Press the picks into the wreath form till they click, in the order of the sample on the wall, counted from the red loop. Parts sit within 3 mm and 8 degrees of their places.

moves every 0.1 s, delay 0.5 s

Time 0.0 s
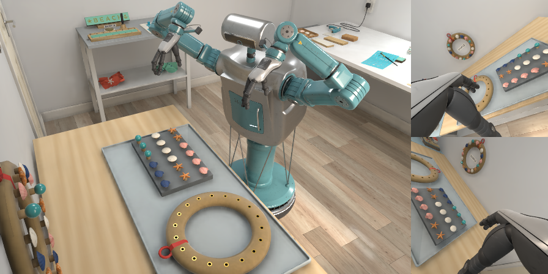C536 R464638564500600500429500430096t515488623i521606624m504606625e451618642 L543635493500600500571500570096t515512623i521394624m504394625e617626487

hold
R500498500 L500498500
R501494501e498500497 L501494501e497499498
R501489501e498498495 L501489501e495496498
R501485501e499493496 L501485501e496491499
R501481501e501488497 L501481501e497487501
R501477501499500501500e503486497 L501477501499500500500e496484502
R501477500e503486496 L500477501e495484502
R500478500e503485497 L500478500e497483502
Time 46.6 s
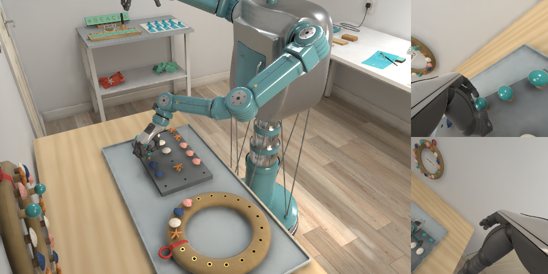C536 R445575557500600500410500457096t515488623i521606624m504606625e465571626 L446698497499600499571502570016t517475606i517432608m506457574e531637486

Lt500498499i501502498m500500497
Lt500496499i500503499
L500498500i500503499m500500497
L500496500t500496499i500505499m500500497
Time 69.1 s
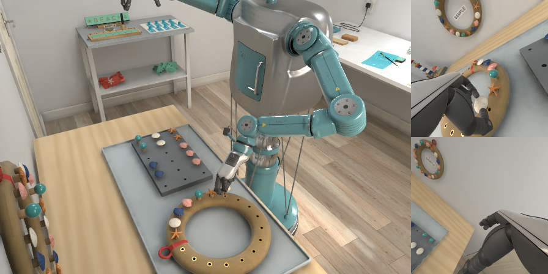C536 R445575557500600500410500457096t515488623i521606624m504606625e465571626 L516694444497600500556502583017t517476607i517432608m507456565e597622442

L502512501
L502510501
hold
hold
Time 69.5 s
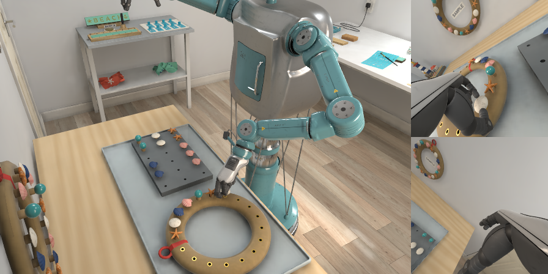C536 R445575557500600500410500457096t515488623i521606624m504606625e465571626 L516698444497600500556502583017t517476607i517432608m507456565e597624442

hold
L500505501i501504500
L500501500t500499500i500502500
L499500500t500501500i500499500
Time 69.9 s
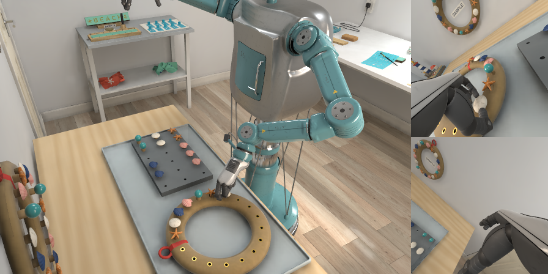C536 R446575558500600500410500457096t515488623i521606624m504606625e465571626 L516699444496600499556503583017t517475605i517431607m507456565e597625443

Lt500502500
Lt500503500i500498500
L500499500t500503500i500497500
L500497500
L500494500t499502500i499497500m500501504
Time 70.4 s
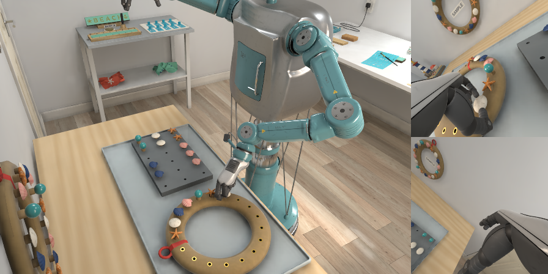C536 R445575557500600500410500457096t515488623i521606624m504606625e465571626 L516699444496600500556502583017t517475606i517431607m507456565e597624443

L499490502m500500506
L497485506500499500500t499501501m500500506
L491485516500497499500m500500505
L485489526500496499500m500500504
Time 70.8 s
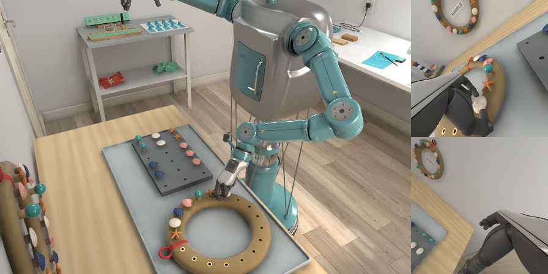C536 R445575557500600500410500457096t515488623i521606624m504606625e465571626 L516699444497600500557502582022t517479606i517428607m507456565e597624442

L481494534500495499500e470519507
L478497539500495500500e464523511
L477499542500494500500e461526516
L478501542500494499500e459526520
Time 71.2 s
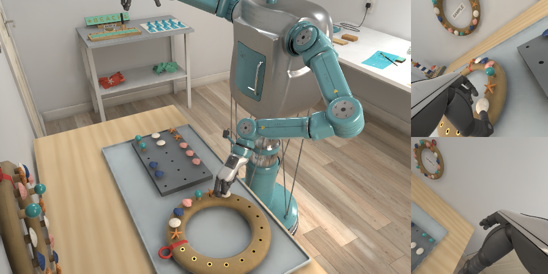C536 R445575557500600500410500457096t515488623i521606624m504606625e465571626 L515694446497600499555502583024t516480606i516426607m507456571e595624442

L477500542499495499500e459523524
L478500541499495499500e460521527
L480500537500495499500e464517526
L483501532500496500500e470513524
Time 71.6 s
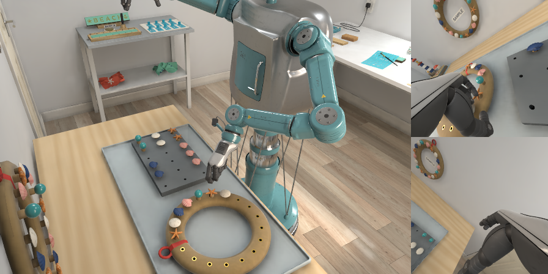C536 R445575557500600500410500457096t515488623i521606624m504606625e465571626 L507691461498600500549502587024t516480606i516426607m507456574e581634447

L487502523500497500500e479508519
L491504515500498500500
L496503508500499500500
hold
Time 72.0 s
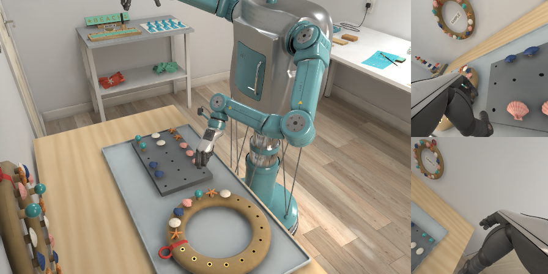C536 R445575557500600500410500457096t515488623i521606624m504606625e465571626 L498691479499600499542502591024t516480606i516426607m507456574e564643458

hold
L500507499
L500514499
L500517500
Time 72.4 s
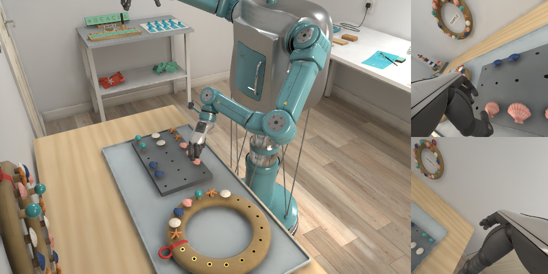C536 R445575557500600500410500457096t515488623i521606624m504606625e465571626 L492692488499600498538502593024t516480606i516426607m507456574e557646465

L500516500
L500512500
L500508500
L500504500
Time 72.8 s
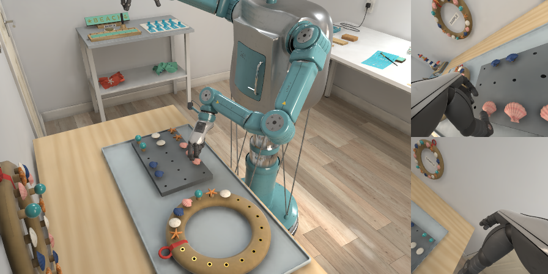C536 R445575557500600500410500457096t515488623i521606624m504606625e465571626 L492694488499600498538502593024t516480606i516426607m507456574e558647465

L500502501500501500500
hold
L500500500
Lt501498500i500502501
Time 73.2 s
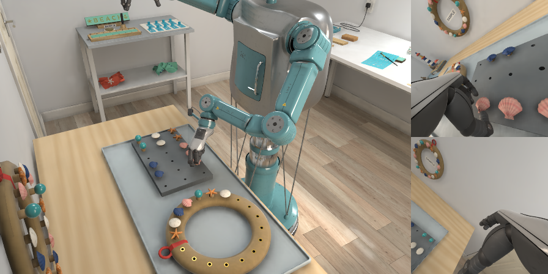C536 R445575557500600500410500457096t515488623i521606624m504606625e465571626 L492700488499600498538502593024t516480606i516426607m507456574e559648466

Lt502492500i501508501
Lt501489500i501512501
Lt501492500i501505500
Lt499500499i500500498m500500499
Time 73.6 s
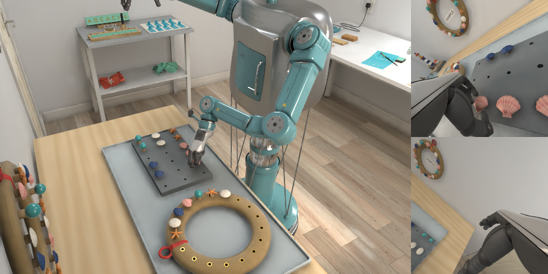C536 R445575557500600500410500457096t515488623i521606624m504606625e465571626 L492701488499600498539502592024t516480606i516426607m507456574e559649466

Lt500500499i501500498m500500497
hold
Lt500498500i500503500m500500497
Lm500500497
L500499500t500497500m500500497
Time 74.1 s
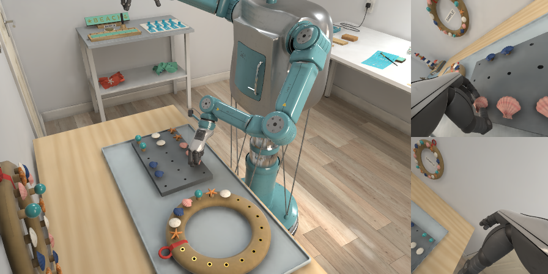C536 R445575557500600500410500457096t515488623i521606624m504606625e465571626 L492701489499600498539502592014t517473607i517433608m507456574e559648466

L500497500t500497499i500503499m500500497
L500493500t500496499i500504499m500500497
L500488499
L500485499
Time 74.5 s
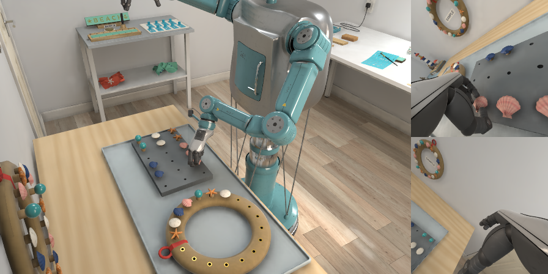C536 R445575557500600500410500457096t515488623i521606624m504606625e465571626 L492701489499600498538502592014t517474606i518433607m507456570e559648466

L500483500e496493495
L500489500
L500496500
hold
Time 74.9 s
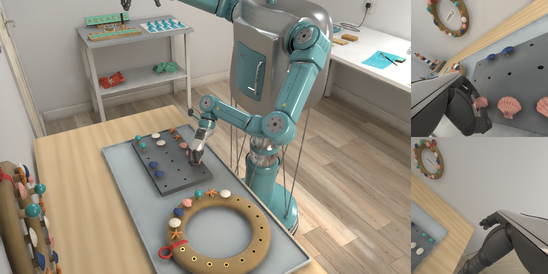C536 R445575557500600500410500457096t515488623i521606624m504606625e465571626 L492699489499600498539502592014t517474606i517433608m507456567e559648466

hold
L504494495500503500500
L508488488500506500500
L515488478500510500500
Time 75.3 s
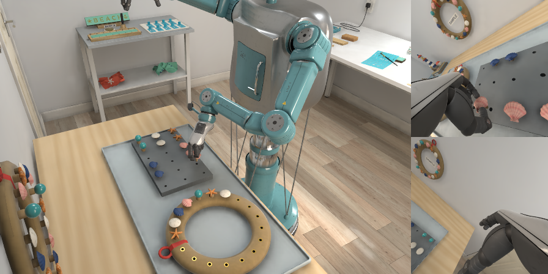C536 R445575557500600500410500457096t515488623i521606624m504606625e465571626 L492693488499600498538502592014t517474607i517434608m507456566e558646464

L521493469500513500500
L527497462500516500500
L531499457500518500500e556465465
L532500455501519500500
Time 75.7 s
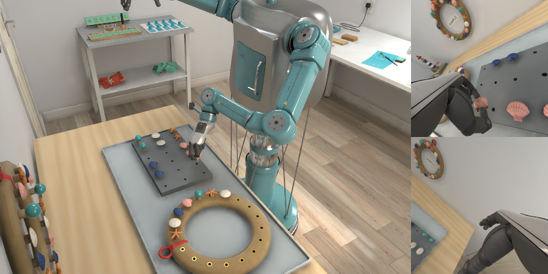C536 R445575557500600500410500457096t515488623i521606624m504606625e465571626 L494691486499600498542502591014t517474607i517434608m507456566e560644461

L532500455501519500500
L532500455500519500500
L532500456500518500500
L528500460500516500500
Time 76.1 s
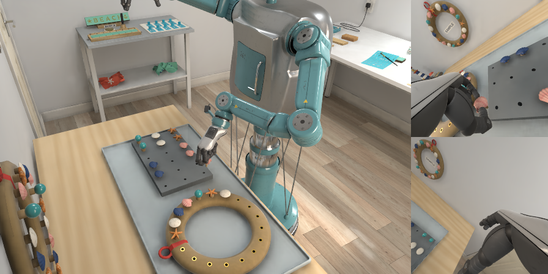C536 R445575557500600500410500457096t515488623i521606624m504606625e465571626 L505689470499600498562502578014t517474607i517434608m507456566e580633447

L524502466500514500500
L516507476501510500500
L510510487501506500500
L504508495500503500500
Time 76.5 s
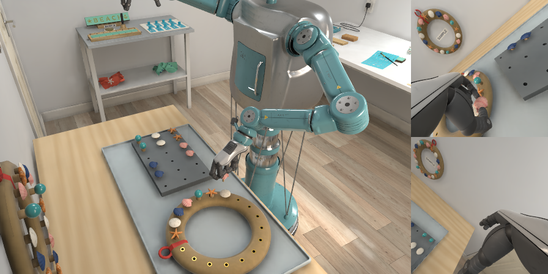C536 R445575557500600500410500457096t515488623i521606624m504606625e465571626 L519689451499600499582502558014t517474607i517434608m507456566e603615440

hold
hold
hold
hold
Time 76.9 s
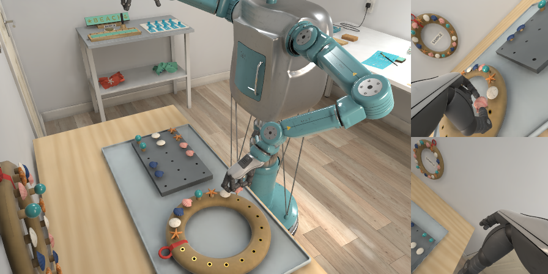C536 R445575557500600500410500457096t515488623i521606624m504606625e465571626 L526692440499600500590501544014t517474607i517434608m507456566e611607441

L500503500
L500507500
L500510500m500499499
L500510500
L500510500
L500510500
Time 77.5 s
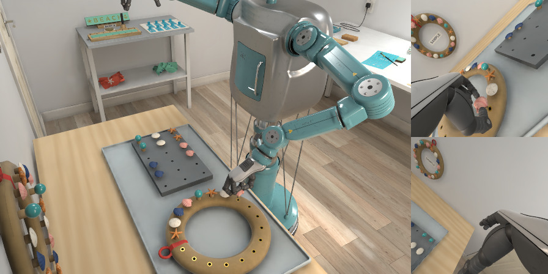C536 R445575557500600500410500457096t515488623i521606624m504606625e465571626 L526692439499600499590501544014t517474607i517434608m507456566e611607441

L501512500
L502512501
L502510500500500500500
L502510500
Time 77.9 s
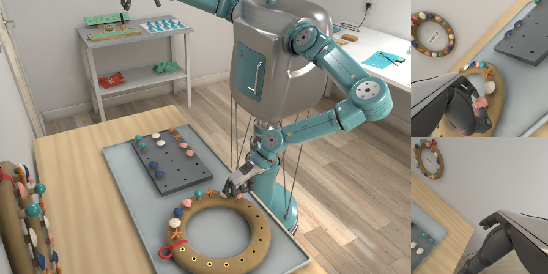C536 R445575557500600500410500457096t515488623i521606624m504606625e465571626 L526696439499600499590501543014t517473607i517434608m507455565e610609441

hold
hold
L501505500t500499500i500502500
L500501500t500500501i500501500
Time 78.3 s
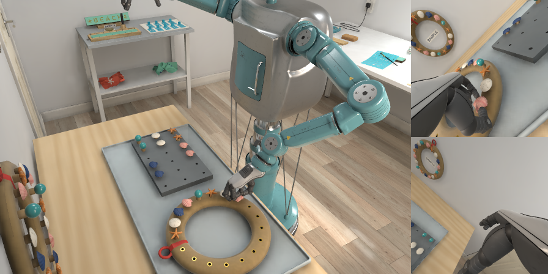C536 R446575558500600500410500457096t515488623i521606624m504606625e465571626 L527699440498600499590502543014t517473605i517433607m507455565e609611441

L500500500t500501500i500499500
Lt500502500i500498500
L499500500t500503500i500497500
L500499500t499504500i499496500
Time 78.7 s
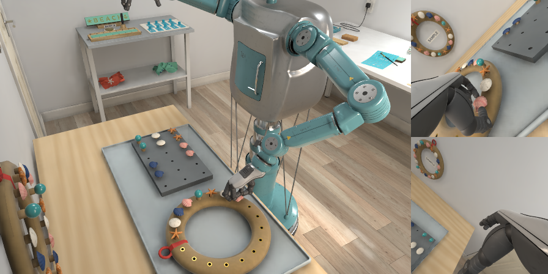C536 R445575558500600500410500457096t515488623i521606624m504606625e465571626 L527699440498600499590502543014t517473605i517433607m507455565e609611441

L500497500t499506500i499496500m500501503
L500494500i499497500m500501505
L497489501500499500500t500503501m500501507
L493485503500498500500m500500506
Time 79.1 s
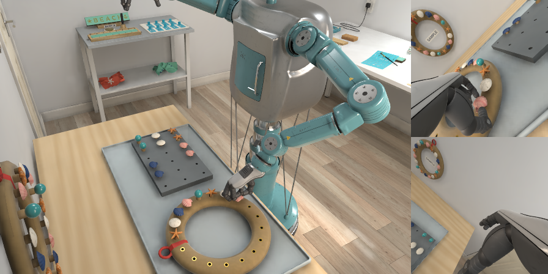C536 R445575557500600500410500457096t515488623i521606624m504606625e465571626 L526699440499600499590502544016t517474605i517431607m507455565e609611441

L483485508500494500500
L472488513500490500500i500499500
L462494517500488500500e467526499
L457498520500487500500e458530501
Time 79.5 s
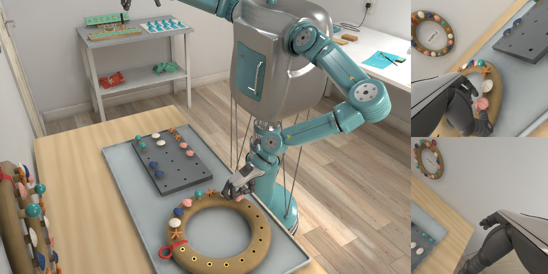C536 R445575557500600500410500457096t515488623i521606624m504606625e465571626 L526696440499600499590502544023t516480606i517427607m507456571e610609441

L455500521500486500500m500500501e452532505
L455500521500486500500
L455500521500487500500
L455500521499487500500
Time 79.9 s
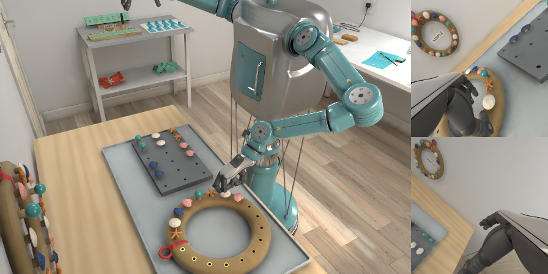C536 R445575557500600500410500457096t515488623i521606624m504606625e465571626 L515692445499600499583502555024t516480606i516426607m507456574e602616440

L455500521499486500500
L455500521500486500500
L455500521500486500500e447509530
L456500521500487501500
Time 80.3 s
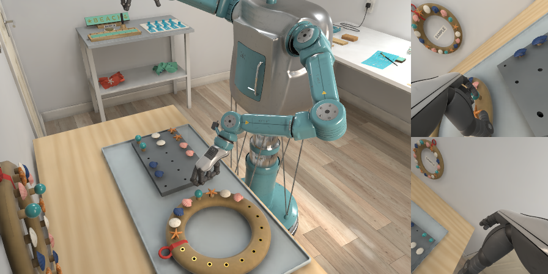C536 R445575557500600500410500457096t515488623i521606624m504606625e465571625 L496691454499600500570501571024t516480606i517426607m507456574e580629444

L460500519499488501500
L466501516499490500500
L474501512500492500500
L483503508500495501500
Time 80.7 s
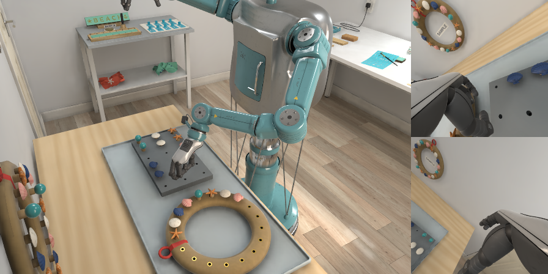C536 R445575557500600501410500457096t515488623i521606624m504606625e465571626 L476692463500600499554501584024t516480606i517426607m507456574e557636456

L491502503500498501500
hold
L500501500500500500500
hold
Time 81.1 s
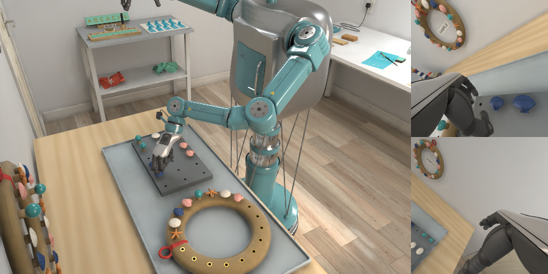C536 R445575557500600500410500457096t515488623i521606624m504606625e465571626 L461692471500600499540501592024t516480606i517426607m507456574e541637470

hold
L500506500
L500513500
L501517500
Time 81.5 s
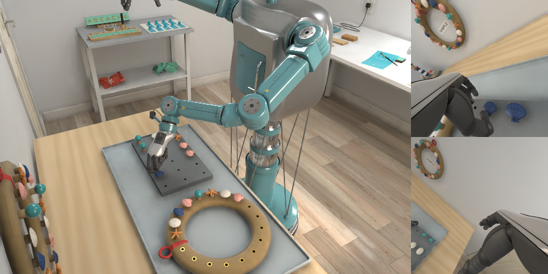C536 R445575557500600500410500457096t515488623i521606624m504606625e465571626 L459692471499600499538501592024t516480606i517426607m507456574e538636472

L501517500
L500513500
L500508500
L500504500
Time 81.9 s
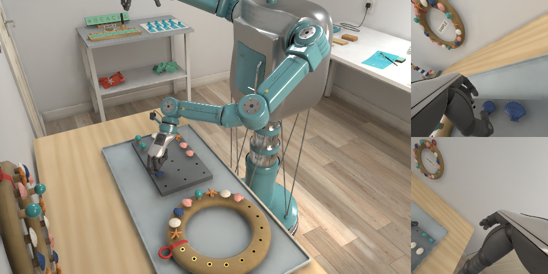C536 R445575557500600500410500457096t515488623i521606624m504606625e465571626 L459695472500600499538501592024t516480606i517426607m507456574e538637473

hold
hold
hold
Lt501494500i501505500
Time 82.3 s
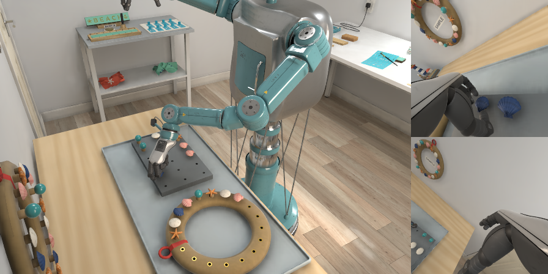C536 R445575557500600500410500457096t515488623i521606624m504606625e465571626 L459701472499600499538501592024t516480606i517426607m507456574e539639475

Lt501489500i501511501
Lt501489500i501511501
Lt500500499i500500499m500500499
Lt499500499i500500498m500500497
hold
Lt500498500i500502500m500500497
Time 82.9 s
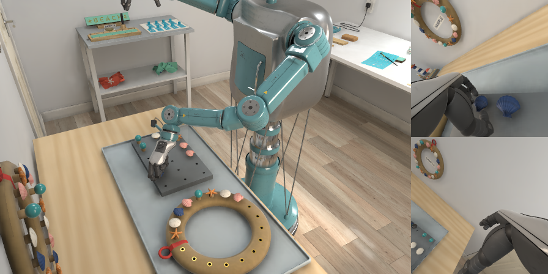C536 R445575557500600500410500457096t515488623i521606624m504606625e465571626 L459701472499600499538501592020t517477606i517429607m507456574e539639475

Li500503500m500500497
L500500499
L500498499t500497499m500500497
L500495500
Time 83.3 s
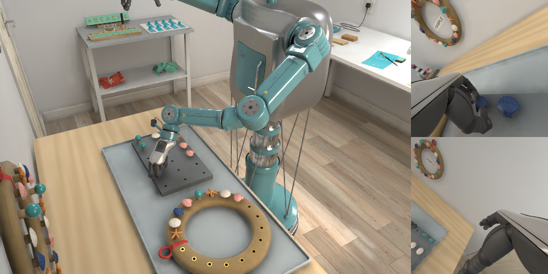C536 R445575557500600500410500457096t515488623i521606624m504606625e465571626 L459701472499600499538501592015t517474606i517432607m507456573e539639475

L500491500m500500497
L500487500e499494493
L500483500
L500485500
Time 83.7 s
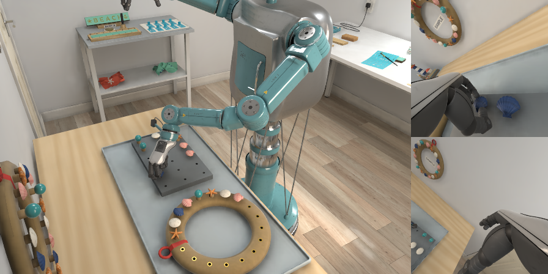C536 R445575557500600500410500457096t515488623i521606624m504606625e465571626 L459701472499600499538501592015t517474606i517433607m507456569e539639475

hold
hold
hold
hold
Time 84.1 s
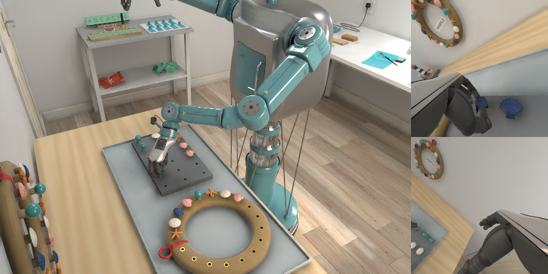C536 R445575557500600500410500457096t515488623i521606624m504606625e465571626 L459696472499600499538501592014t517473606i517433608m507456566e538637473

L504492498
L510485495500499500500
L519484490
L528487486500498500500
L537491481500498500500
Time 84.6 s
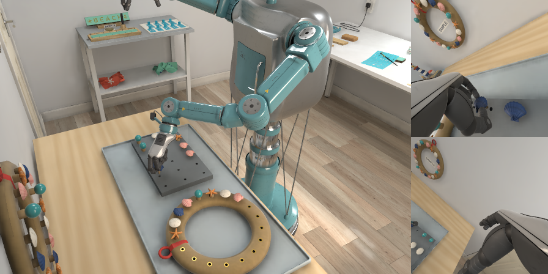C536 R445575557500600500410500457096t515488623i521606624m504606625e465571626 L459694471499600499538501592014t517473606i517433608m507456566e538637472

L543494478500498500500e537498471
L545498477500498499500e540496473
L545500477500497499500e541495476
L545500477
